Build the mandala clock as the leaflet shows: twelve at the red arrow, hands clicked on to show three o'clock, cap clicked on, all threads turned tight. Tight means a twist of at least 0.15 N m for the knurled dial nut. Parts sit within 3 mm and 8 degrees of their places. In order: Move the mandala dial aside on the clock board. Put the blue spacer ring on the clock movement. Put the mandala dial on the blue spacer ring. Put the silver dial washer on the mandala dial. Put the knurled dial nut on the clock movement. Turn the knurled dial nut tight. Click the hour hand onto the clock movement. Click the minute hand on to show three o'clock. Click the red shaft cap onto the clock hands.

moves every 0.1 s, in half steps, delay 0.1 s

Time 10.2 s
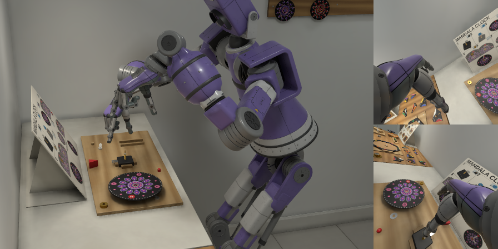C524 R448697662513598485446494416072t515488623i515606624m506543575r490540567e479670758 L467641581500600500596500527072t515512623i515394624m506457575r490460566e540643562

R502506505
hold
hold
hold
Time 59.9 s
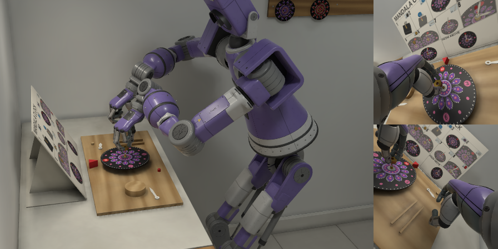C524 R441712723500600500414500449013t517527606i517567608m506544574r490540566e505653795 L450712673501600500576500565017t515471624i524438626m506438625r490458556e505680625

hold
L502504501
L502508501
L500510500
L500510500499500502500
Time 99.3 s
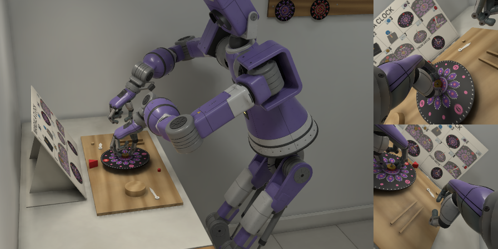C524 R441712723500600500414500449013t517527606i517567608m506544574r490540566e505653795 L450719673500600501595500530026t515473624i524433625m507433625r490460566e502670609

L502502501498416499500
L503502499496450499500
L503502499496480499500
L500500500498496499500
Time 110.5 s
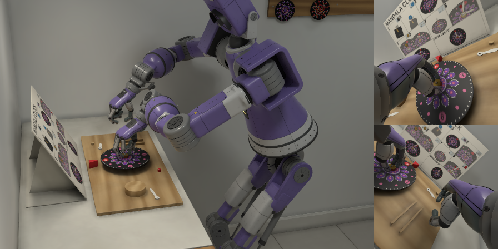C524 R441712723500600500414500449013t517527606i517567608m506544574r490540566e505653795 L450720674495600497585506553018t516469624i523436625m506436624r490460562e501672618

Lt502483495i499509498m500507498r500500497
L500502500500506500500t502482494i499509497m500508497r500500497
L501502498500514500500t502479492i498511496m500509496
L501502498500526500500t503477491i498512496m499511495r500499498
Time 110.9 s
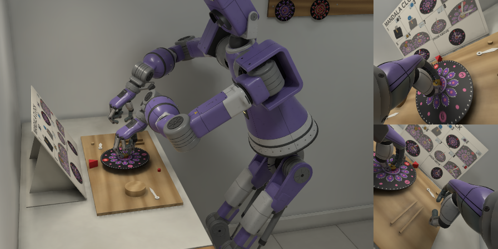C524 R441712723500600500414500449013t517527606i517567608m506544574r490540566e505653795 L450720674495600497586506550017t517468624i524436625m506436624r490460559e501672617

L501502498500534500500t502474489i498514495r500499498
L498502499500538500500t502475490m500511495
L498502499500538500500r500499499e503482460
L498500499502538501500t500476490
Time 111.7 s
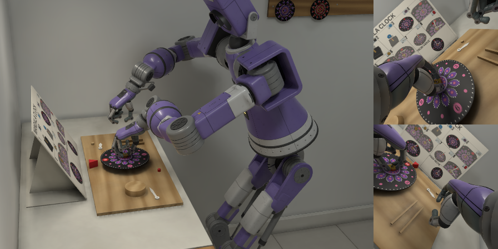C524 R441712722500600500414500449013t517527606i517567608m506544574r490540566e505653795 L450720673494600499600506502013t524466623i524436625m505440623r490457556e504667603

L499500502502538501500
L500500504502534501500t490478491i498515495
L500500504500530500500
L500500504500522500500t487479491
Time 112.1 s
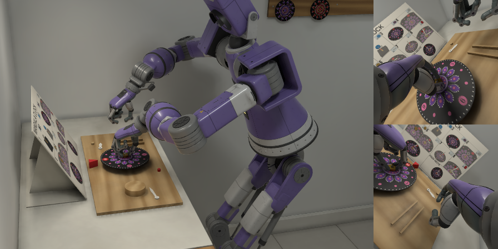C524 R441712722500600500414500449013t517527606i517567608m506544574r490540566e505653795 L450720673493600501597507478011t527465622i524435625m505441623r489457555e505664597

Lt495484494i498512496m501504498
L501500503503492499500t495495499i499504499m500501500
L500498504503474499500t499501500i500499500m500499500
L500498504500470500500t498501500m500498500e491512522
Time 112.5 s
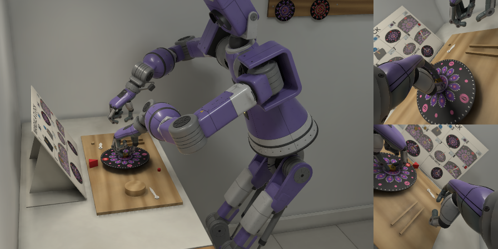C524 R441712723500600500414500449013t517527606i517567608m506544574r490540566e505653795 L450720673494600502598506480013t528466623i524434625m505441623r489457555e506664597

L501496503500474500500t499501500i500498500m500497500
L499496502500482500500t499502500i500498500m500497500
L499498502500490500500t499504500i500496500m500495500
Li500498500
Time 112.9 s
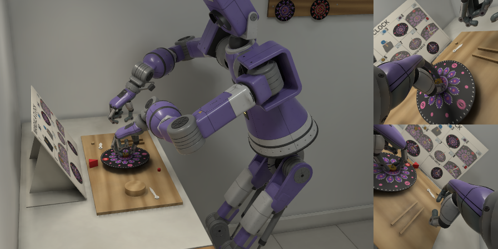C524 R441712723500600500414500449013t517527606i517567608m506544574r490540566e505653795 L450719673494600501600506493018t527468623i524432625m505438623r489457555e504665600

Lt497504501i500500499m500497501r500501502
Lt493504501i500501500m501497501r500501505
Lt492504501m501497501r500501506
L500500500500498500500t491502501i500501501m501499502r501502508
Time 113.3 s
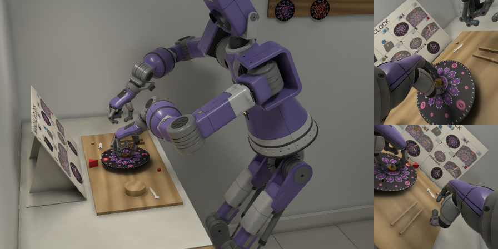C524 R441712723500600500414500449013t517527606i517567608m506544574r490540566e505653795 L450719673494600501600506493027t521474624i524431625m506433624r489458560e504665600

L500500500500494500500t495498500i499500500m501499501
L500500500500492500500t498490498i499504499m500504499r500500502
L499498502500492500500t499500500i500501500m500501500r500500501
L499498504500488500500m500499501
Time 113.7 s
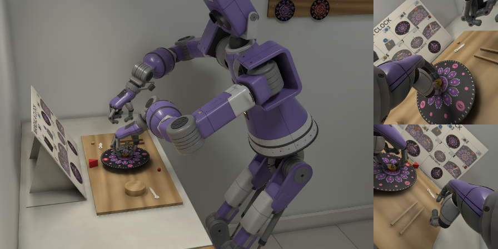C524 R441712723500600500414500449013t517527606i517567608m506544574r490540566e505653795 L450719673494600501600506498021t515470623i523433625m506434625r490460565e504666601

L499498504500480500500t499505501
L499500502498470499500t500502501m500499500
L499500502497452501500e487516549
L499500502499436502500
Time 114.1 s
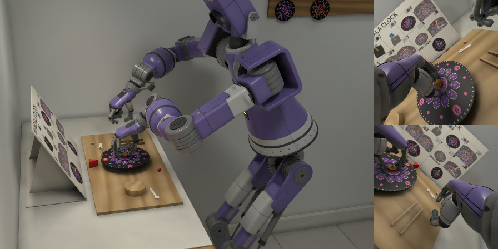C524 R441712723500600500414500449013t517527606i517567608m506544574r490540566e505653795 L450719674494600499599506515027t515474625i524432626m506432625r490460566e503668605

L499500502500436500500
L502500501500446500500
L500500500497470501500
L500500500
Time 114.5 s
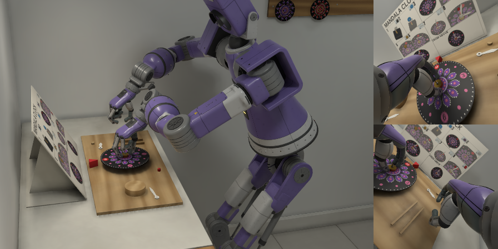C524 R441712723500600500414500449013t517527606i517567608m506544574r490540566e505653795 L450719674494600497584506554027t515474625i524432626m506432625r490460566e501673618

hold
hold
L499504502501500498500t500497500i500501500m500501500e498494499
L499506502t501491498i500504499m500504499r500500499
L499504502t500496500i500503500m500502500r500500501
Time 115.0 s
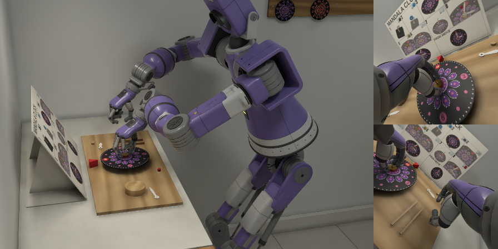C524 R441712723500600500414500449013t517527606i517567608m506544574r490540566e505653795 L450719674495600496584506554026t515474625i524433626m506433625r490460566e501673619

Lt500500499i500505500m500505500
Lt500501500i500499500
Lt500498500i500501500m500501500
Lt501485496i499506498m500504498r500500498
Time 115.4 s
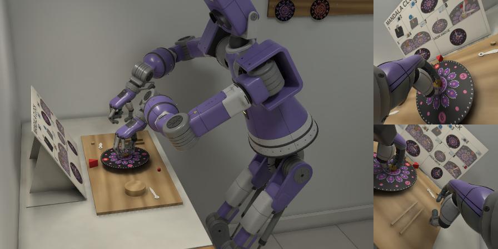C524 R441712723500600500414500449013t517527606i517567608m506544574r490540566e505653795 L450720674495600497584506554020t515471624i524435625m506437625r490460567e501672619

Lt503474491i498512496m500509495r500500497
Lt504470488i498515495m499513494r500500497
Lr500500497
L498502499i498515495r500500497
L498502499500502500500r500500497
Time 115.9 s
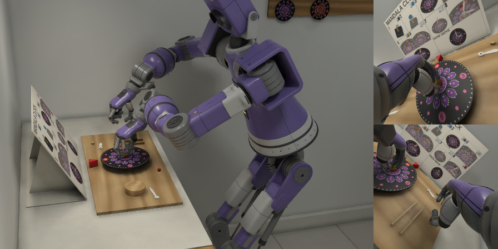C524 R441712723500600500414500449013t517527606i517567608m506544574r490540566e505653795 L450720674495600497584506554015t514468624i524437625m505438624r490460563e501672619

L498502499500506500500r500500497
L501502498500514500500
L501502498500524500500r500499497
L499502497500532500500
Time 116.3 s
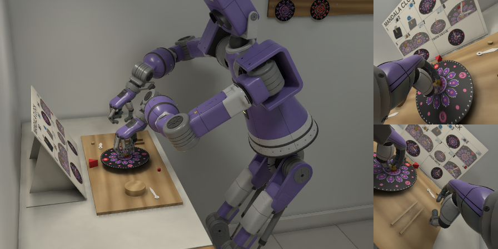C524 R441712723500600500414500449013t517527606i517567608m506544574r490540566e505653795 L450720674495600497586506550015t515467624i524437625m505438624r490460559e501672617

L498502499500536500500
L498502499500536500500t502473489r500499499
L498502499500536500500e504482463
L500502500500536500500t499474489r500499499
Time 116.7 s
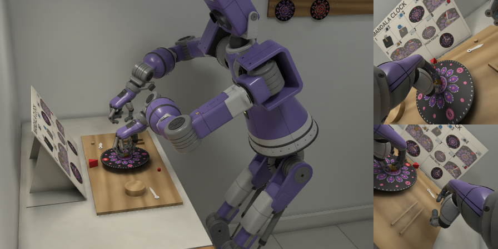C524 R441712722500600500414500449013t517527606i517567608m506544574r490540566e505653795 L450720674495600498596506528014t518467624i524437625m505439624r490459557e502670610

L499502502500538500500
L499502502502538501500t495475489m501509496r500499499
L499502502502538501500
L499502502500538500500t492475490m501507497
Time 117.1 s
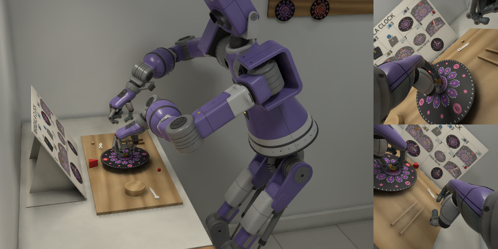C524 R441712722500600500414500449013t517527606i517567608m506544574r490540566e505653795 L450720674494600500600506503013t522466623i524437625m505441624r490457556e504667603

L499502504501534498500e501480477
L500502504501528498500t488476490
L500502504502522501500t487477490m501505497
Lt494484494i498512496m501503498
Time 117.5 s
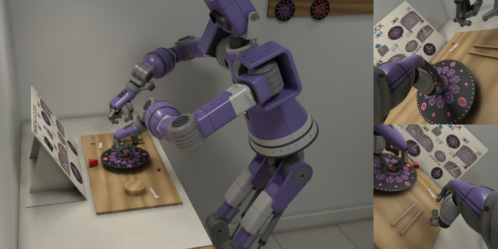C524 R441712722500600500414500449013t517527606i517567608m506544574r490540566e505653795 L450720673495600501598505481012t524466623i524436625m505442623r490457556e505664598

L500500506500494500500t496494499i499504499m500501500
L500500506501476498500t500501500i500501500m500499500
L500498506500470500500t499501500i500499500m500498500
L500498504502474501500t499501500i500498500m500497500
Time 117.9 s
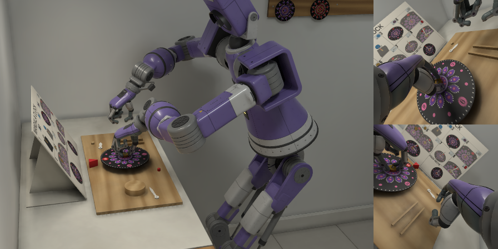C524 R441712723500600500414500449013t517527606i517567608m506544574r490540566e505653795 L450720673495600501599505485014t525467624i524435626m504442624r490457556e504664599

L500496504500482500500t499502500i500498500m500497500
L500498504500490500500t498506500i500495500m500493501r500501502
Lt494507500i500497499m501491501r500501505
Lt493505501i500499500m502492502r500503506
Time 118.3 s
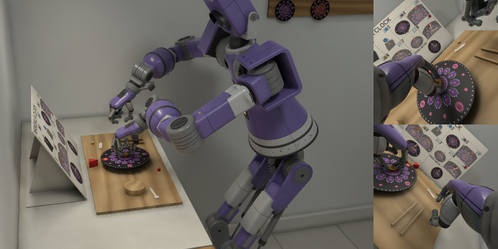C524 R441712723500600500414500449013t517527606i517567608m506544574r490540566e505653795 L450719674494600500600506499024t523472624i524431626m504435624r490458557e504667602

Lt494502501m502497501r500502506
Lr500501505
R497502497 L500498500t498503500i500498500m500498500
R480508481500508500500 L498492499500500496500i500497500r500500502
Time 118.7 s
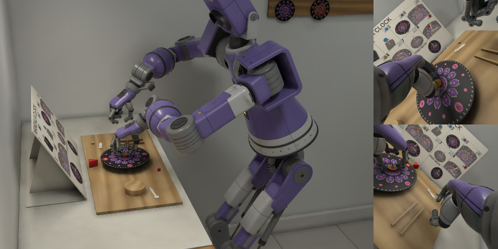C524 R441712723500600500414500449013t517527606i517567608m506544574r490540566e505653795 L450719674494600500600506499030t516476625i524430626m506430625r490460564e504667602

R456516459500516500500 L498484499500500494500e491480501
R431532436500524500500 L498470499499500491500
R419546424500526500500 L499458497
R429550430500524500500 L506450481500500496500
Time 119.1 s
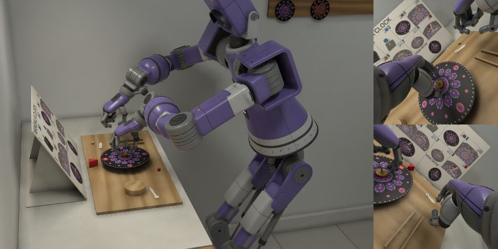C524 R433715715500600500409500458013t517527606i517567608m506544574r490540566e499664786 L450716674498600500600502499036t516478625i524428626m506428625r490460566e502663602

R447540449501518503500 L515452457
R473524472501510503500 L528466425
L539482397e557478407
R500502500 L545496384e575478399
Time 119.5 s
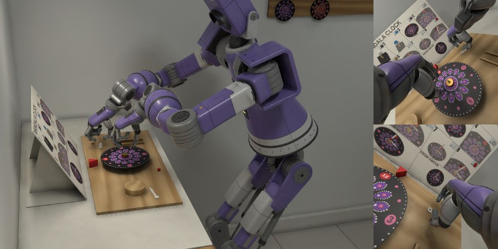C524 R421723704501600500405501470013t517527606i517567608m506544574r490540566e491676770 L454707663500600500600500499036t516478625i524428626m506428625r490460566e508658589

L543506382501498498500e588480404
L542518385501498498500e595486415
L540526389e598486428
L537528409e584488446
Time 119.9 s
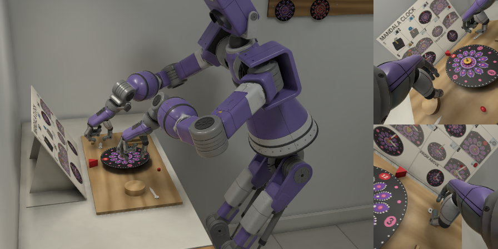C524 R421724704500600500405500470013t517527606i517567608m506544574r490540566e492677771 L463708639500600500600500500036t516478625i524428626m506428625r490460566e528655571

L524518434
L512512466
L503504488
hold
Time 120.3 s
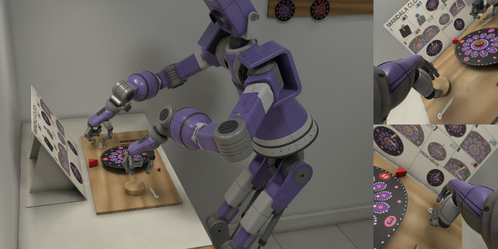C524 R421724704500600500405500470013t517527606i517567608m506544574r490540566e492677771 L467712627500600500600500500036t515478625i524428626m506428625r490460566e536653566

hold
Lt499501500i499498500
Lt499508501i498490501m499509495
Lt500520501i496479501m499524477
Lt500527500i493473499m500525462
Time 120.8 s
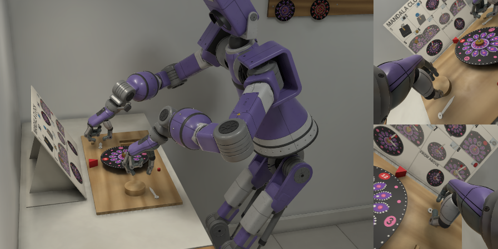C524 R421724704500600500405500470013t517527606i517567608m506544574r490540566e492677771 L467712627500600500600500500044t515488626i522416627m506441616r490460566e536653566

Lt500525497i494480497m500515463
Lt500515497i498489497m500505475
Li498496498m501501489
Lm501500494
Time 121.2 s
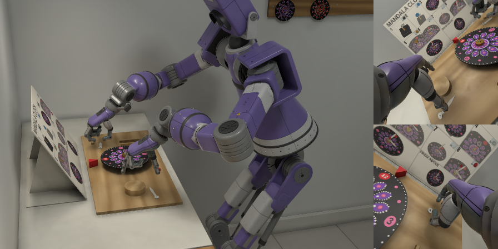C524 R421724704500600500405500470013t517527606i517567608m506544574r490540566e492677771 L467712627500600500600500500070t515511623i517396624m505456578r490460566e536653566

hold
Li500499500
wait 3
R500502500
R500510500500502500500
